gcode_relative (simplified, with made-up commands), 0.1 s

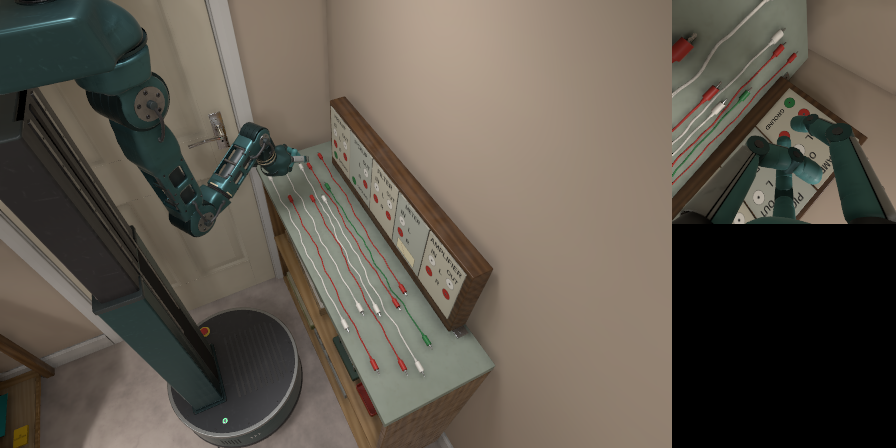R 442 224 1007, 73 38 -56, 50 25 83, 27, tips 0 30 107, 16 9 153, -16 9 153. Base. Camera 178 -728 1864, 24 59 -77, 92 -40 -2

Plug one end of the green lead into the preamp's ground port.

G91 G1 X0.0 Y0.0 Z0.0 A0.0 B0.0 C0.0 S26.9
M100 (base) 10.1 0.0 -0.2
